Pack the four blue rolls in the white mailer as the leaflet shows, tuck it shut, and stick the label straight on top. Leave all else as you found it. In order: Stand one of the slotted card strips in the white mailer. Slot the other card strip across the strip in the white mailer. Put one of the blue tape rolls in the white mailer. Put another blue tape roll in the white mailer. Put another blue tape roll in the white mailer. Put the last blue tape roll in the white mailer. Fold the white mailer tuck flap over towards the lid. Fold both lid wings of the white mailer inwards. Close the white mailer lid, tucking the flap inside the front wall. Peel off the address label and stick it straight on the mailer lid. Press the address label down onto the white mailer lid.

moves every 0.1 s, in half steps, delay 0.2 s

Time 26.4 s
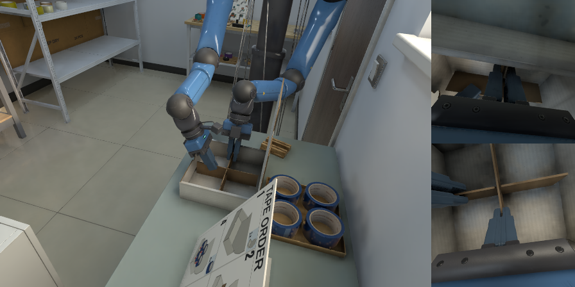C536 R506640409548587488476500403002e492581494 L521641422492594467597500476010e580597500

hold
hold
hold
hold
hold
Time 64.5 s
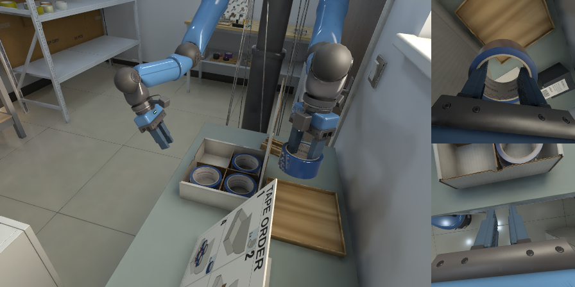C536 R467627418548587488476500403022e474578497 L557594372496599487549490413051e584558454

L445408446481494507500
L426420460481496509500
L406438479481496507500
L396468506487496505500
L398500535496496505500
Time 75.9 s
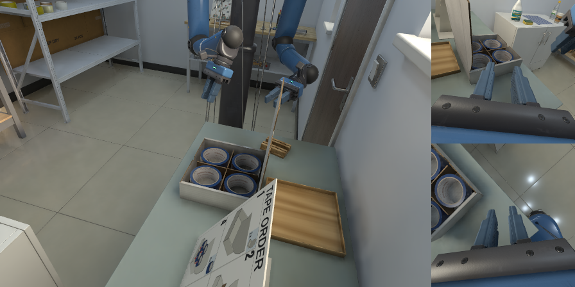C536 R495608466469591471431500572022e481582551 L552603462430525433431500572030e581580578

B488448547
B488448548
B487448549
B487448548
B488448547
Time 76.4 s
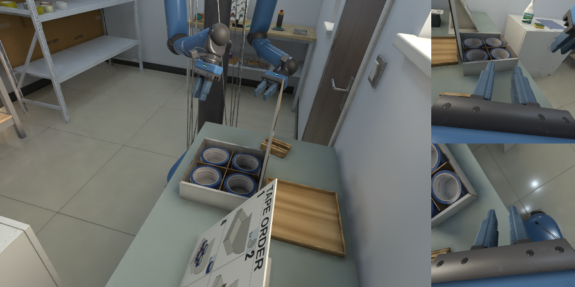C536 R487608468475591466419500559022e459582548 L544603474443525422419500559030e552580593

B488450545
B488452544
B489455542
B490457540
B490460537
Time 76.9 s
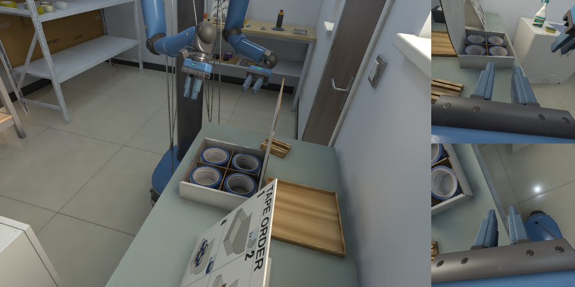C536 R479608468482591462410500543022e437582543 L534603485458526413410500544030e520580603

B490464534
B491468530
B493472526
B494476522
B495480518
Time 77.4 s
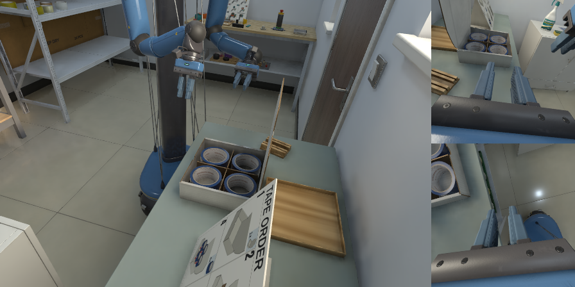C536 R473608468487591460405500531022e421582535 L525603491470526408405501531030e496580607

B496485514
B497490509
B498495505
B500497503
B502493505
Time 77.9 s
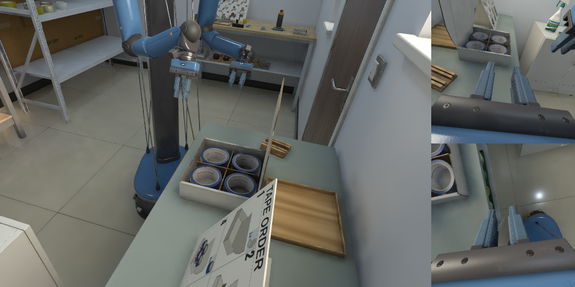C536 R471608467489591459403500526022e414582531 L522603493475526407404500526030e484580607

B505485510
B508477516
B510470521
B512463525
B514456530
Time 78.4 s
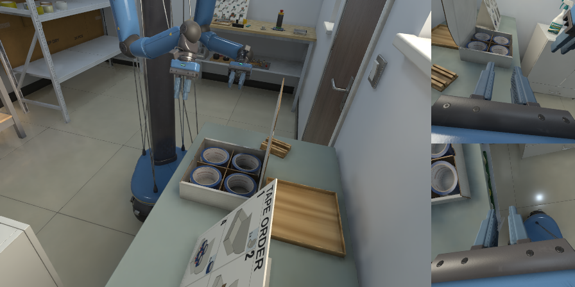C536 R471608464490590458403500523022e412582526 L522603492478525406403500523030e479580604

B516451534
B517448538
B519444541
B521440543
B522437545
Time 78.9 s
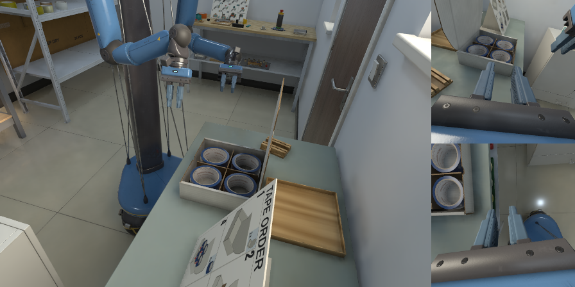C536 R468608446496591458400500510022e402582503 L513603480491525404400500510030e459580588

B523435547
B523434547
B523433547
B523434547
B523436547
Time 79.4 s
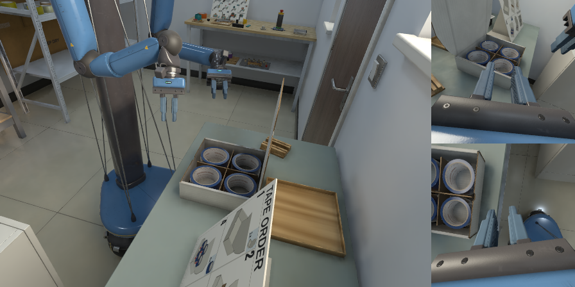C536 R467608423503591458400500492022e393582468 L507603464508526404400500492030e435580562

B522439544
B520441542
B519445540
B517449537
B515455532
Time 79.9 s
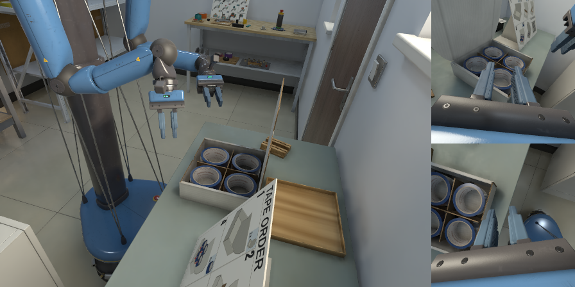C536 R472608401510591459403500475022e390582432 L503603448524526406403500475030e415580532

B513460528
B511467524
B508474519
B506481513
B504488508
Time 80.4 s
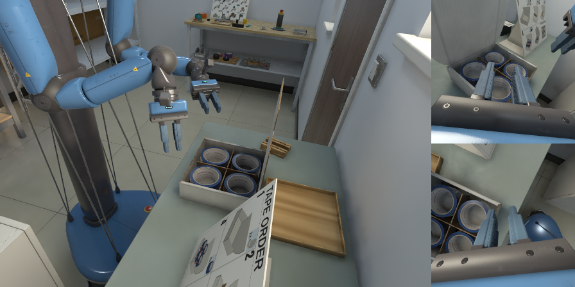C536 R476608387515591461407500464022e392582407 L502603438534526410406501465030e405580510

hold
hold
hold
hold
hold
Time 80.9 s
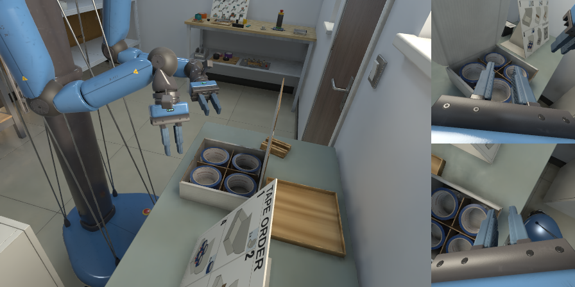C536 R478608385516591461407500463022e393582401 L502603436536526410407500463030e403580504

hold
R518490489508504497508 L520484494498508499500
R541478483514508493500 L544468491494516499500
R565466477521514492500 L569452489489524499500
R581458471526518492500 L583442487487530500500
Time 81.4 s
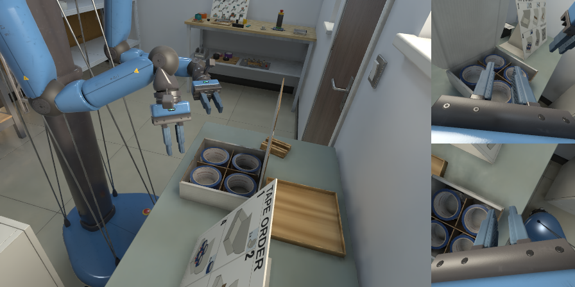C536 R479608384516591463407502464022e395582401 L504602436534525409406500465030e406580504

R588452466530518492500 L591436489487532500500
R586450465531518490500 L590434490487534499500
R585446464532520488500 L586430491486534498500
R582444465531520490500 L585430492486532498500
R579444466532518493500 L585436492487532499500
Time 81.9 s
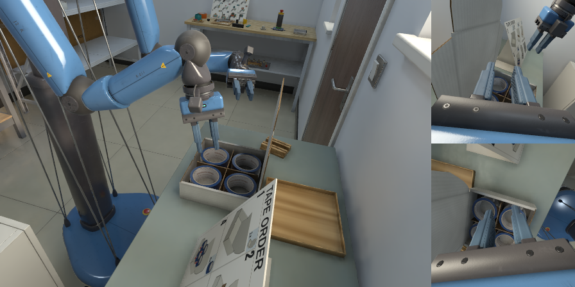C536 R502595375520597486403518483030e418576396 L528584433504512401400499496030e441581498

R578444468531518494500 L584444494489530499500
R578446468535520501500 L571458495491524500500
R575454466539520507500 L551470495493516501500
R560478466537518515500 L526484496497508501500
R542504471535516520500
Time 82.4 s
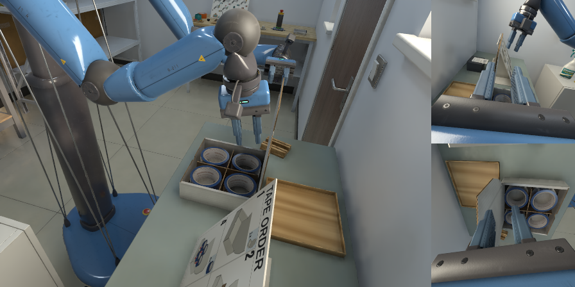C536 R525580366522597513403521509030e441560383 L549570431478501403403500522030e481564495

R523516479528514520500 L497498501
R509518489519510515500
R504514495509506509500
R503506499503502503500
hold
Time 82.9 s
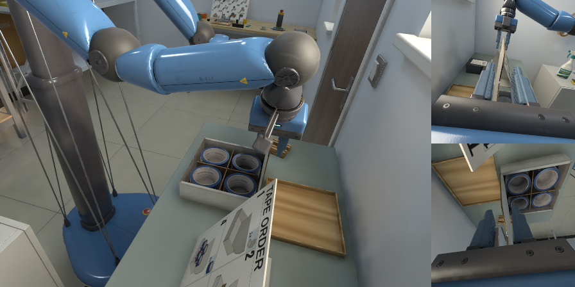C536 R533582360510593536403501524030e455540370 L551568431475500403403500525030e487559495

hold
hold
hold
R497500501 L498500499
R497500503 L498500499
hold
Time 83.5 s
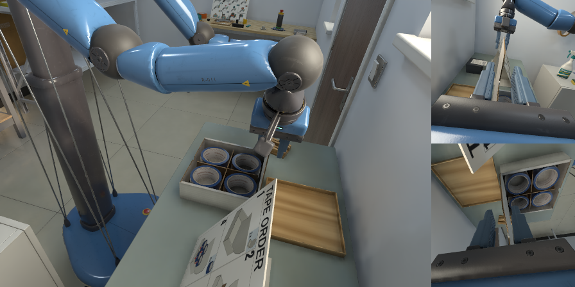C536 R533582360509593537403500525030e455538370 L551568431476500403403500524030e486559495

hold
hold
L496498485
L493498468
L490500460
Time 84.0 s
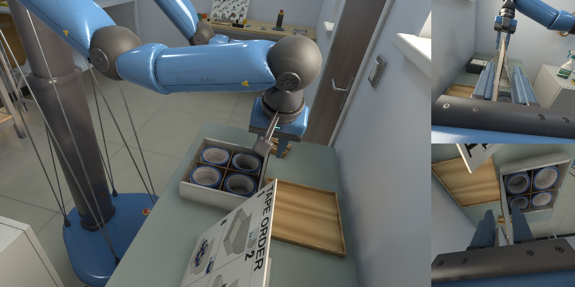C536 R533582360509593537403500524030e455539370 L551568431476500403403500524030e486559495

L489500457
L489498462
L492498470
L497500483
hold
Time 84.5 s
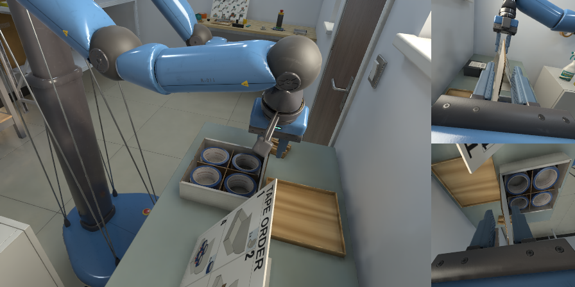C536 R533582360509593537403500524030e455539370 L549568420475500403403500525030e485560490

hold
L499498502
hold
L498498499500500500470
L500500500
hold
L499498502
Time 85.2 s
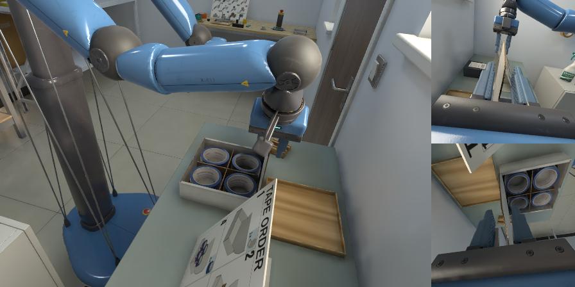C536 R533582360509593537403500524030e455539370 L548568419476500403403500524030e484561490

hold
hold
hold
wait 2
L495500502497500488500
L492502503494500475500
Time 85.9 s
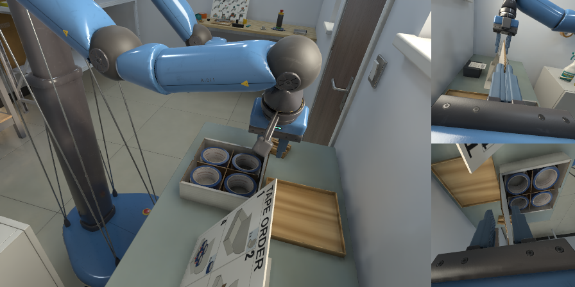C536 R533582360509593537403500524030e455539370 L548568419475500403403500525002e484560490

R498498499 L487504505490500458500
L481508507485500445500
L480512506483500435500
L480516506482500433500
L482518505482500433500
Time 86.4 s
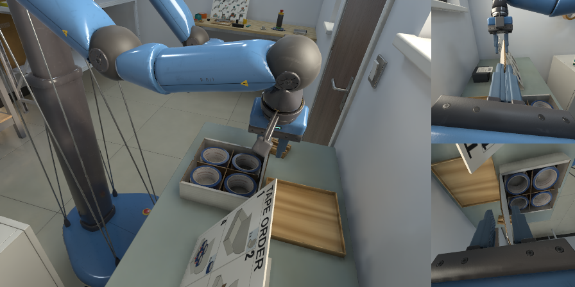C536 R533582360509593537403500524030e455539370 L545569419475500403407529524002e482563490

L485520504482500433500
L487522505482500433500
L489524504482500433500
L489526504483500431500
L492526503483500431500
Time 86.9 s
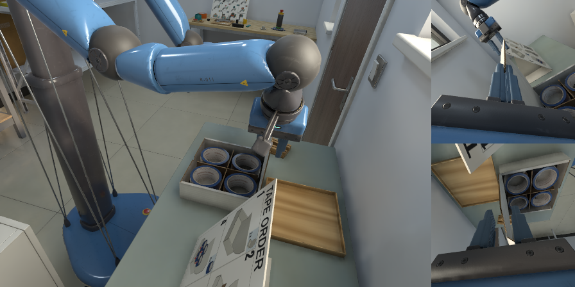C536 R533582360509593537403500524030e455539370 L541572421476500403444581514002e476567491

L497526503482500433500
L499526502482500433500
L502526501484500433500
L504526500484500433500
L507524499482500433500
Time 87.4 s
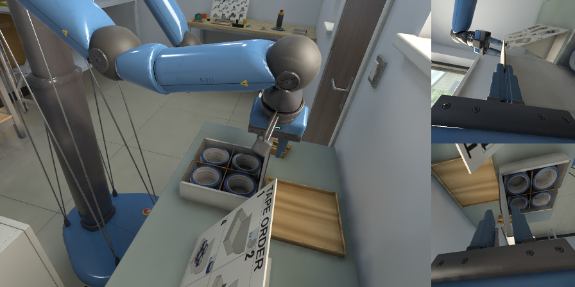C536 R533582360509593537403500524030e455539370 L539579421476500403504600499002e475568491

L509522500484500433500
L510520498485500436500
L512518499485500441500
L510514498489500456500
L507510499494500471500
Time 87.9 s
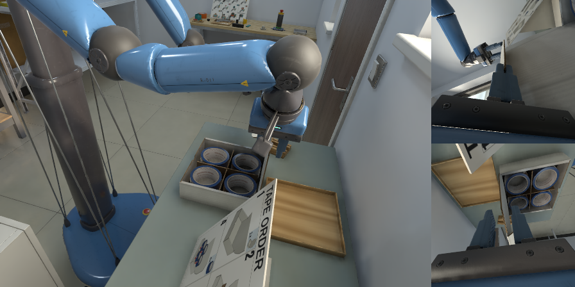C536 R533582360509593537403500524030e455539370 L541585421476500403561578485002e479565491

L503506499497500483500
hold
hold
L497498501505500513528
L495492502509500528500
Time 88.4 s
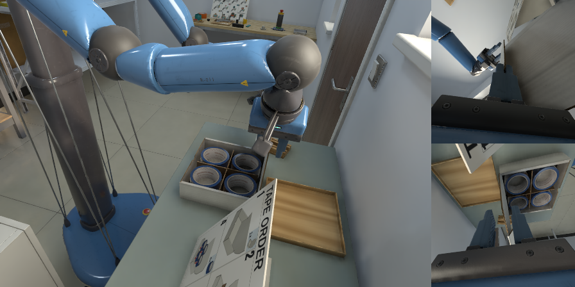C536 R533582360509593537403500524030e455539370 L542587420476500403579559480002e481563490

L492486503511500543500
L489480504513500554500
L489480504515500559500
L492480503516502562500
L492480503516502560500
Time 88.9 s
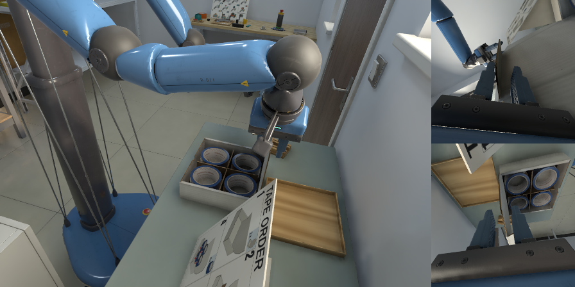C536 R533582360509593537403500524030e455539370 L541584421476500403558580486030e478566491

L494482508514500552500
L505488537508500535500
L516494567
L517498569505506489500
L514502557508512468500
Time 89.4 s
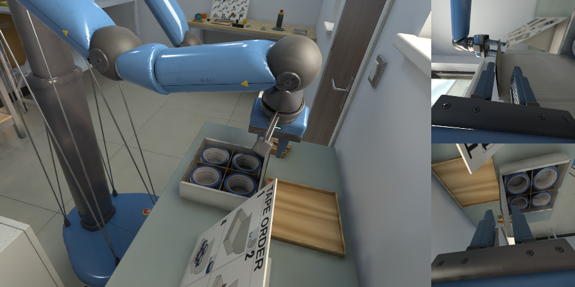C536 R533582360509593537403500524030e455539370 L539580423475500403514599497030e476567493

L509504537508516453500
L507504523511520446500
L505504518513520442500
L508502517512520444500
L510504518512520444500
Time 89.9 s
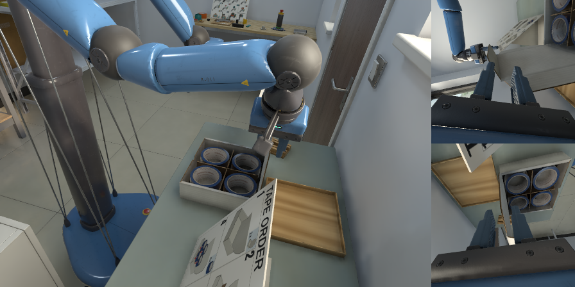C536 R533582360509593537403500524030e455539370 L543580438467516407542591501030e483562497

L512504517512520444500
L516506514510522445500
L521506512510522445500
R500500500 L523508506511522446500
L526508501511524446500
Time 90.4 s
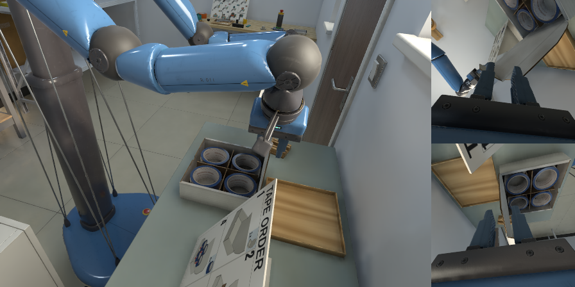C536 R533582360509593537403500524030e455539370 L546582443466544417582557497030e486559496

L525508494511524448500
L522508490509524451500
L516508490507520461500
L510504492504516473500
L504502495502508486500
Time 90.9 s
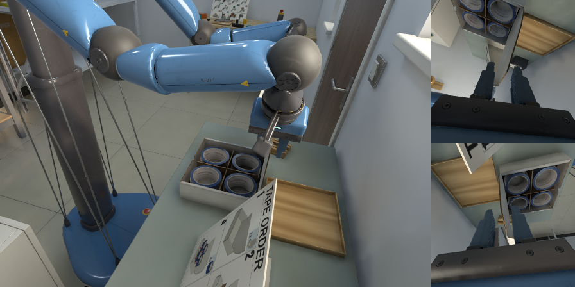C536 R533582360509593537403500524030e455539370 L553584442477567429597512480030e488558493

hold
hold
hold
R502514505 L496510489
R504528511 L495522478
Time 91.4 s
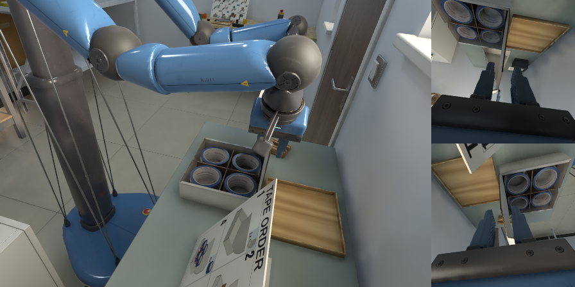C536 R533582360509593537403500524030e455539370 L555585441481571432596500473030e488558492

R505538513499498502500 L491530472
R507540514 L492530470
R505536513500500500500 L492528474
R501528512 L494520480
R499516506 L496512489500498500500
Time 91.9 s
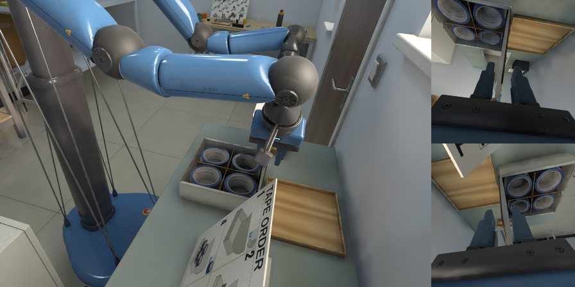C536 R534591363508593537403499524030e456539371 L553591435481571432596500473030e486559489

L497504497
R499498502
hold
hold
hold
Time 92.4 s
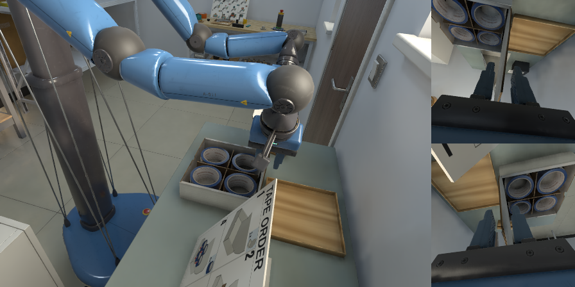C536 R535594364508593537403499524030e455540372 L552594432481571432596500474030e485559488

hold
hold
hold
R500500500500500500470 L502498501500500500470
hold
L500500500
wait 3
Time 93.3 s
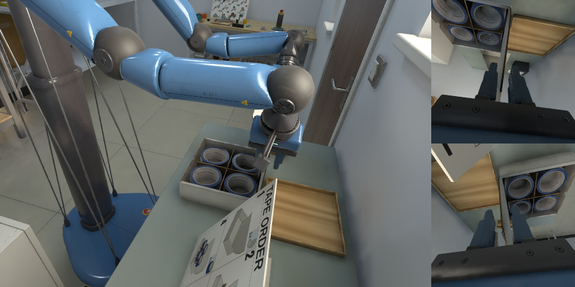C536 R535594364508593537403499524025e455540372 L553594433481571432596500474015e485559488

hold
hold
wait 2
R497498501500506500500 L497500501500494500500
R495500502500518500500 L495500502500482500500
R489500504500532500500 L491500500500468500500
